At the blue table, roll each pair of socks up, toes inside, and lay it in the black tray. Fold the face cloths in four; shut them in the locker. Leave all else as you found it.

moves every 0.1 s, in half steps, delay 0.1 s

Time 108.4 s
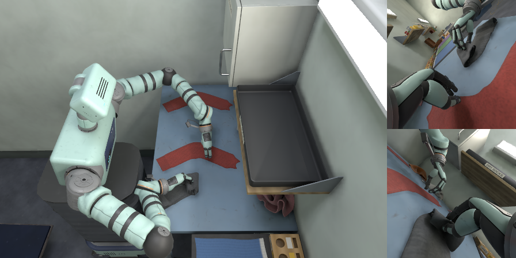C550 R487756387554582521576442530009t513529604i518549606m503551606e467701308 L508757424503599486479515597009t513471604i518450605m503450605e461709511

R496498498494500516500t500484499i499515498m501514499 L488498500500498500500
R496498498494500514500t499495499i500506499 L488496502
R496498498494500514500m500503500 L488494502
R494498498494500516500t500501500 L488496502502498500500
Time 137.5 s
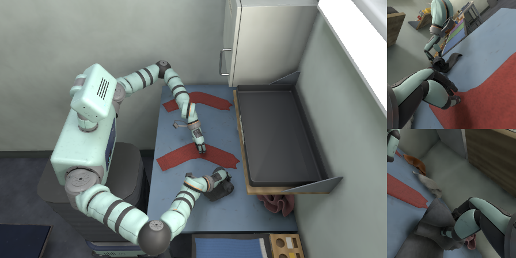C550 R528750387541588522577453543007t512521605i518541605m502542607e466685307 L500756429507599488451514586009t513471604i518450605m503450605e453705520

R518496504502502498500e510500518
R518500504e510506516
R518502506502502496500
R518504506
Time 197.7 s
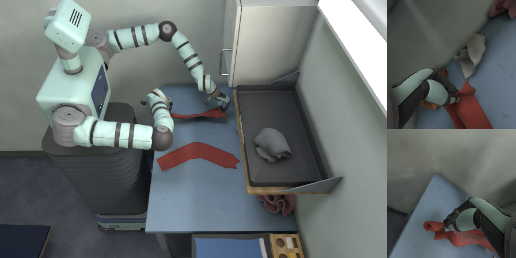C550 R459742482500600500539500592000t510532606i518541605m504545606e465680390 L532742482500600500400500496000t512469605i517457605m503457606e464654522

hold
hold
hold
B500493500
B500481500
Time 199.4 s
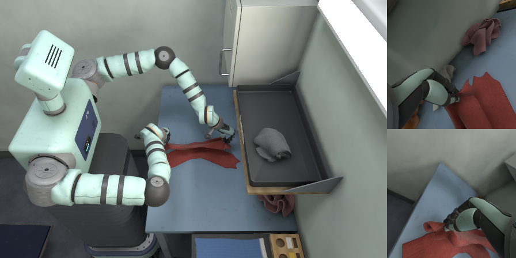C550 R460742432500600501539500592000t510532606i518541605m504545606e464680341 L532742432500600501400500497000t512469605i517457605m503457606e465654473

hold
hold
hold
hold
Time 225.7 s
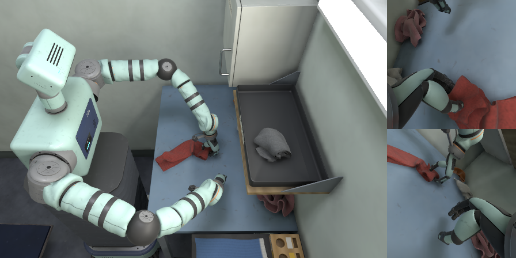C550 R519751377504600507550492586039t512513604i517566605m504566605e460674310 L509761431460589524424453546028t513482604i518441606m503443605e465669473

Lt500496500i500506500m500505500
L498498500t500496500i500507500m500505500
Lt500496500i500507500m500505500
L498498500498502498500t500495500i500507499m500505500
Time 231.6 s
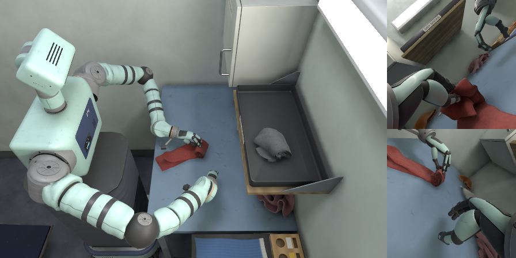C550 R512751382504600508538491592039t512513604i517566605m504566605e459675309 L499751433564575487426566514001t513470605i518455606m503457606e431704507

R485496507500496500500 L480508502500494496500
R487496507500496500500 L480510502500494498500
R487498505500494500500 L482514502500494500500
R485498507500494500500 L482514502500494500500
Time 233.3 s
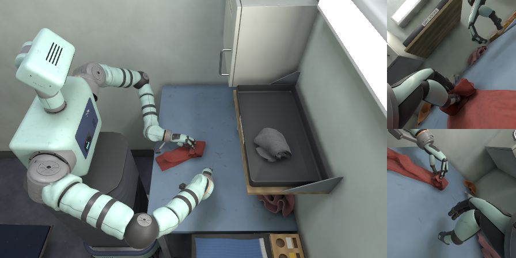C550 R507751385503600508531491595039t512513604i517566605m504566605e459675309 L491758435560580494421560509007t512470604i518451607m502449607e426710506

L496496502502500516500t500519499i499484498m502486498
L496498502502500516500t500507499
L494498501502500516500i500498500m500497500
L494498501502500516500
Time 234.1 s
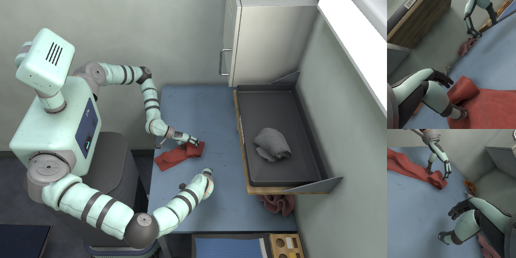C550 R507751385503600508531491595039t512513604i517566605m504566605e459675309 L489758435539592496408539510060t513497604i517425606m503425605e430704508

L492496501502500518500
L494494499502500518500
L494496499502500518500
L492496501502500518500
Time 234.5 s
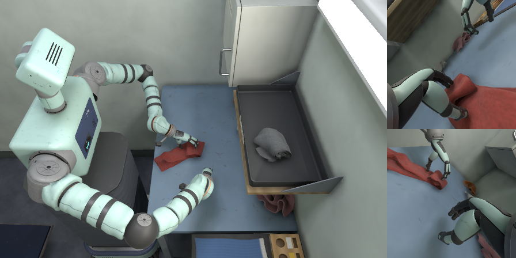C550 R507751385503600508531491595039t512513604i517566605m504566605e459675309 L487758435525597497404525510060t513497604i517425606m503425605e432702508

L492496501502500518500
L492496499502500518500
L494494499502500518500
L502484500502500518500e526472497
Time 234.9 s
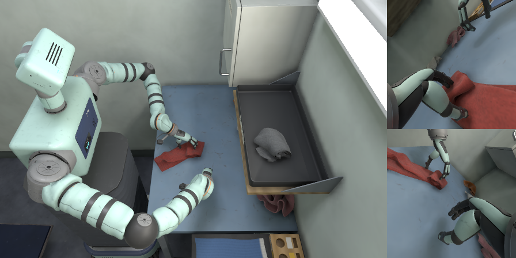C550 R507751385503600508531491595039t512513604i517566605m504566605e459675309 L485758436511599499401511510060t513497604i517425606m503425605e435699508

L510472499502500520500
L512468497502500520500
L512466497504500520500t500499500
L512466499504500522500
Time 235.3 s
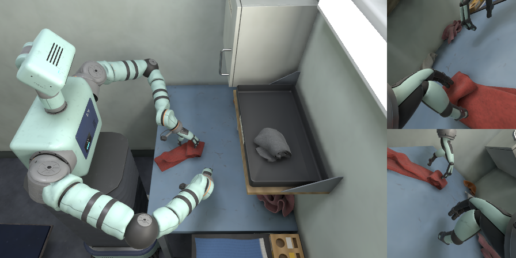C550 R507751385503600508531491595039t512513604i517566605m504566605e459675308 L486754436496600500401496510060t513497604i517425606m503425605e440692507

L512468499502500522500
L518480496502502520500
L524494496502502520500
L528500497502502520500
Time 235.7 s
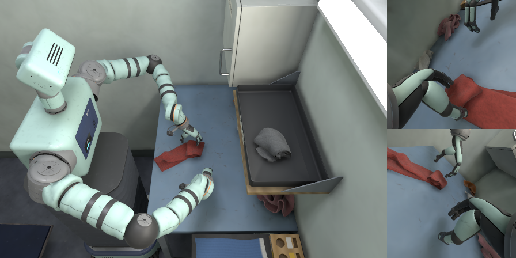C550 R507751385503600508531491595039t512513604i517566605m504566605e459675308 L489748435480598502403480511060t513497604i517425606m503425605e446686505

L528502497502502518500
L526502497502502518500
L526500497504502520500
L528500497504502518500
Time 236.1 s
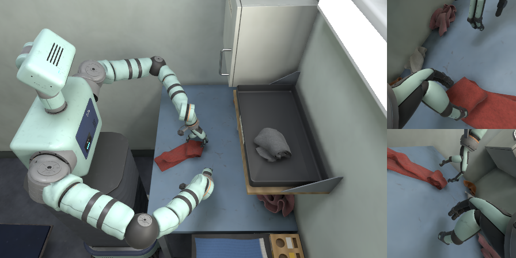C550 R507751385503600508531491595039t512513604i517566605m504566605e459675308 L495749435465594504407465512060t513497604i517425606m503425605e451684499

L524502496502502516500
L514500497501502510500
hold
hold
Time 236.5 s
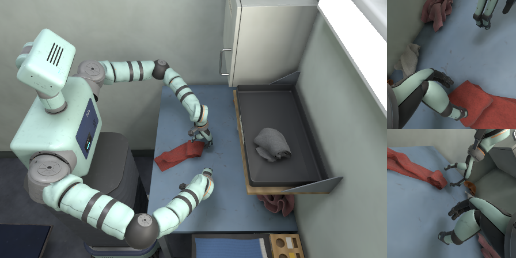C550 R507751384503600508531491595039t512513604i517566605m504566605e459675308 L501750434453588507413453513060t513497604i517425606m503425605e455684492

hold
L502508504501502506500
L507518507503506512500
L509522507503506512500
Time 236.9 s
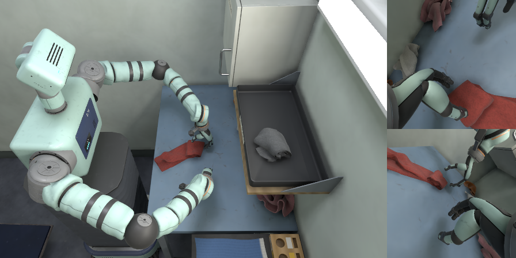C550 R507751385503600508531491595039t512513604i517566605m504566605e459675308 L501751434452587507414451513060t513497604i517425606m503425605e456684491

L505520509501506510500
L497516506
L492510503500502496500
L490508501499500494500
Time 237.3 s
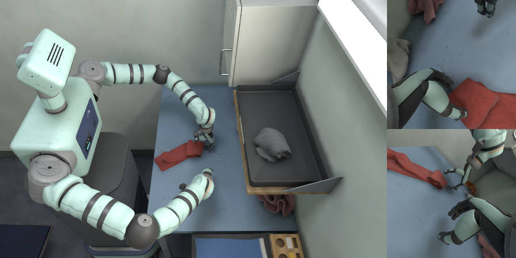C550 R507751384503600508531491595039t512513604i517566605m504566605e459675308 L502755436445583510418444516060t513497604i517425606m503425605e456687487

L490506501499500494500
L490506503499500494500
L490506501499500494500
L494504499
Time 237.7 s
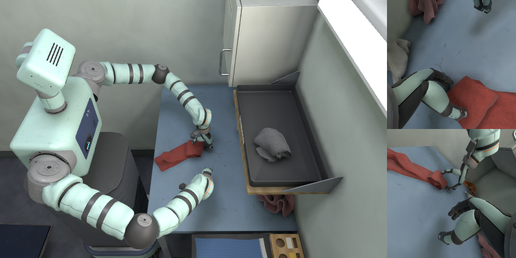C550 R507751384503600508531491595039t512513604i517566605m504566605e459675308 L500758436450586510416449517060t513497604i517425606m503425605e455688490

hold
hold
hold
L496498502500500498500t500495500i500503500m500505500
L494500501
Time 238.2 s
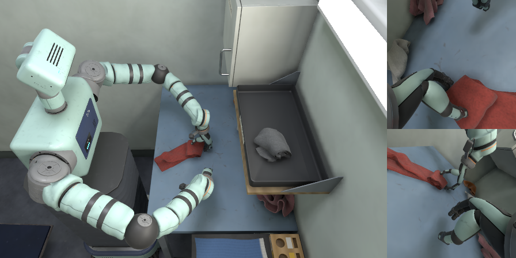C550 R507751384503600508531491595039t512513604i517566605m504566605e459675308 L500759436451586510415450517060t513497604i517425606m503425605e454689491

L494500501t500495500i500503500m500505500
L496500502500500498500t500495500i500503500m500505500
L496500502t500495500i500503500m500505500
L494500501498500498500i500504500m500505500
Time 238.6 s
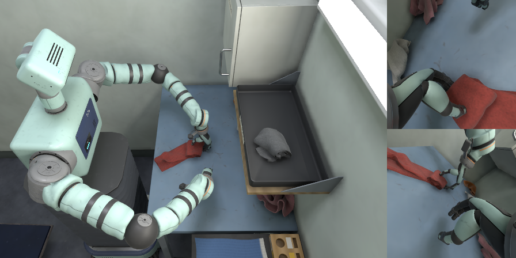C550 R507751385503600508531491595039t512513604i517566605m504566605e459675308 L499759437452587510414451517050t513491604i517428606m503430605e454689491

L494500499t500496500i500504500m500505500
L494500499500500498500t500496500i500504500m500505500
L494502499500500498500t500496500i500505500m500505500
L494500501t500496500i500505500m500505500
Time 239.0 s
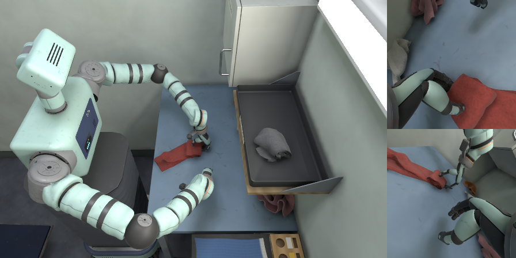C550 R507751385503600508531491595039t512513604i517566605m504566605e459675308 L499760437453588509414452517040t513487604i517432606m503436605e453690492

L494500499500500498500t500496500i500506500m500505500
L496500500t500496500i500506500m500505500
L498498500498500498500t500496500i500506500m500506500
L498498502t500496500i500507500m500506500
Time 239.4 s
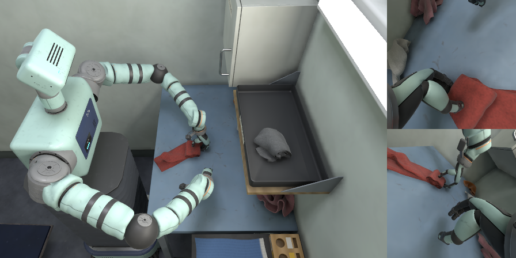C550 R507751385503600508531491595039t512513604i517566605m504566605e459675308 L498761437454588509413453517029t513482604i517439606m503442606e452690493

L496498502500500498500t500496500i500506500m500506500
L496498500t500495500i500507500m500506500
L496498500500500498500t500495500i500507500m500506500
L496500500t500495500i500507500m500506500
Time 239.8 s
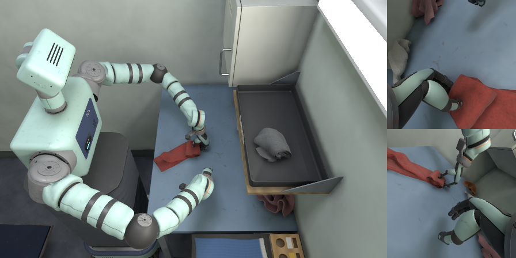C550 R507751385503600508531491595039t512513604i517566605m504566605e459675308 L498761437455589509413454517019t513479605i517446606m503449606e452690493

Lt500495500i500507500m500506500
L498498500500500498500t500494499i500508499m500506499
L498498500t500493499i500508498m500507499
L496500502498500498500t500494499i500508498m500507499
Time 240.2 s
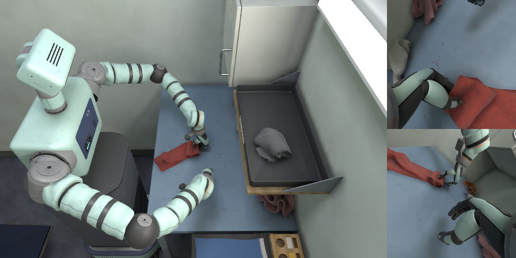C550 R507751384503600508531491595039t512513604i517566605m504566605e459675308 L498761437456590509412455517009t513476605i517453606m503455606e452690494

Lt500497499m500507499
Li500506498
Lt501481495i499510496m501507496
Lt503467487i498518491m502510493
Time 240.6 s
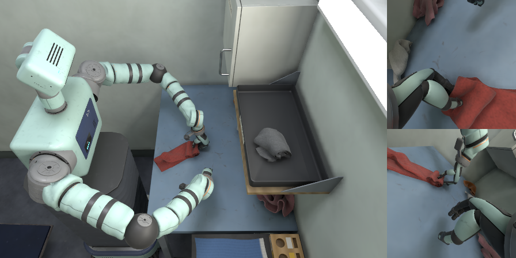C550 R507751385503600508531491595039t512513604i517566605m504566605e459675308 L497762437457590508412456518007t513478605i518458605m503459607e451691494

Lt505457478i497523486m502514490
Li497524486m502514491
Lt505460479
L498496500500500498500
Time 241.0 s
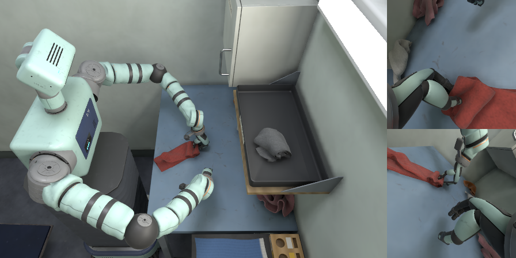C550 R507751384503600508531491595039t512513604i517566605m504566605e459675308 L497762437457590508412456518004t513475605i518458605m503459606e451691494

L502490498499496490500t505460479
L506486497498492482500i497525485m501515491
L506482497496492478500
L506482499496492476500
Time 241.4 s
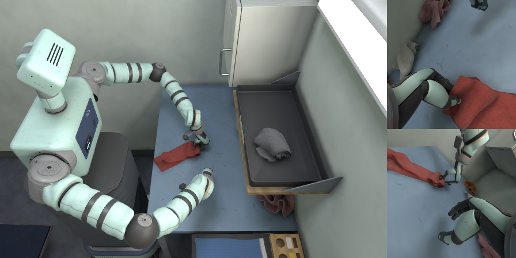C550 R507751385503600508531491595039t512513604i517566605m504566605e459675308 L499760437465594506408465515004t514474605i518458606m504458606e450691496

L508482499498492476500
L508482497496492476500m501516490
L508482497496492476500
L506484497498492476500
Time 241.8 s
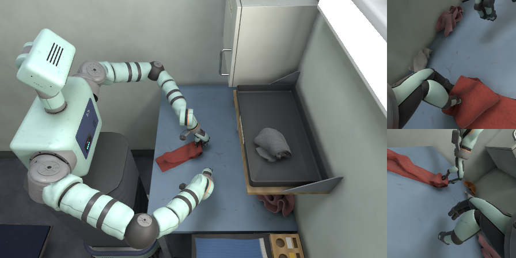C550 R507751385503600508531491595039t512513604i517566605m504566605e459675308 L502757436483599502402483509003t513474605i518457606m504458607e448691499

L502486498498494476500
L500488496499494474500
L500490496501494472500e490516501
L500490496501494472500
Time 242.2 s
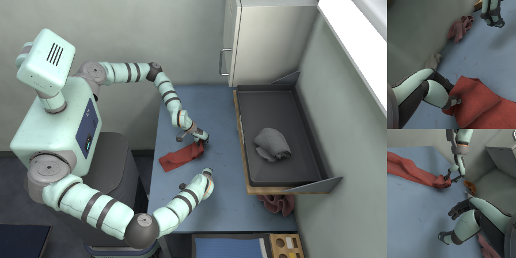C550 R507751385503600508531491595039t512513604i517566605m504566605e459675308 L503754435502600500400502504003t513474605i518457606m504458607e445694501

L500490498501492474500
L500490496501492474500
L498490496501494472500
L498490496499494472500
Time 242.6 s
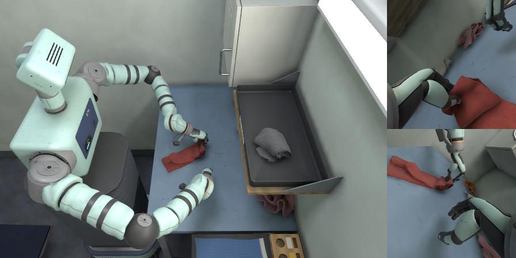C550 R507751385503600508531491595039t512513604i517566605m504566605e459675308 L504753435522598502402522499003t513473605i518457606m504458607e442699501

L500490496499494474500
L500490496501494474500e491522491
L500490498501492472500e491522489
L500492496501494474500
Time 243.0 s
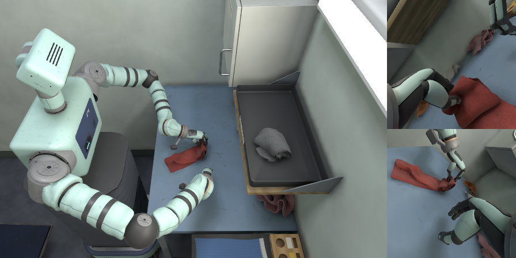C550 R507751385503600508531491595039t512513604i517566605m504566605e459675308 L505751434541591503409541495003t513473605i518457606m504458607e439704500

L498494498502496484500t505461479
L498496500501498494500
hold
hold
hold
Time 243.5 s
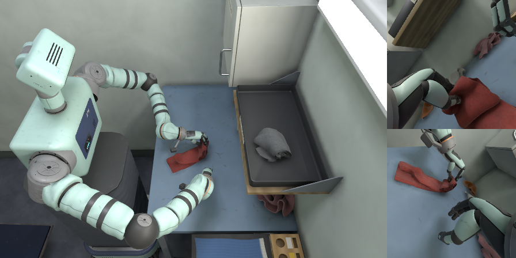C550 R507751385503600508531491595039t512513604i517566605m504566605e459675308 L506750434550587504414550493003t513473605i518457606m504458607e437707499

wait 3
R502496502500494500500 L488496497501496490500
R504496502500488500500 L478492494502492480500
R506498503500488500500 L473490491502490476500
R506498503500488500500 L473492491502492476500
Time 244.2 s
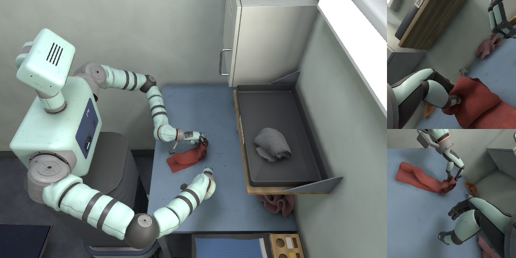C550 R507751385502600508527491596039t512513604i517566605m504566605e459678309 L504749433555583506418556490003t513473605i518457606m504458607e435711497

R506496503500488500500 L475498491502492484500
R506498503500488500500 L477502492503492492500
R506498503500488500500 L477504492503494494500e491516485
R506496503500488498500 L477506492501494494500
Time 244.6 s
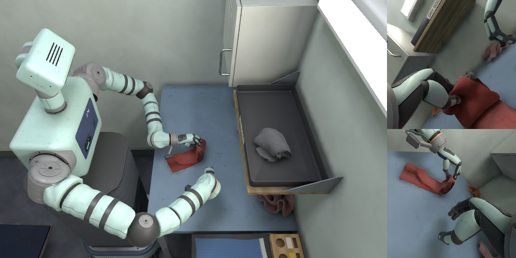C550 R509751385501600508518491598039t512513604i517566605m504566605e459681311 L499749432564576512425565487003t513473605i518457606m503457607e430718494

R506496505500488498500 L477506492500494496500
R508498503500488500500 L477506490500494496500
R506498503500488500500 L481510492500494496500
R506496505500488500500 L486512495500496498500
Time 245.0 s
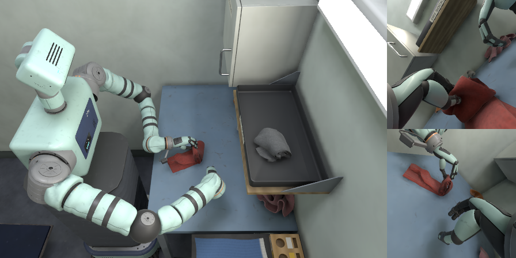C550 R511751386501600509508491599039t512513604i517566605m504566605e459684315 L494751430566574515428568484003t513473605i518457606m503457607e427722490

R508496503500488500500 L486512495500496500500
R508496503500488500500 L486512495500496500500
R506496505498488500500 L486512495500496500500
R506496503498488498500 L486512495500496500500
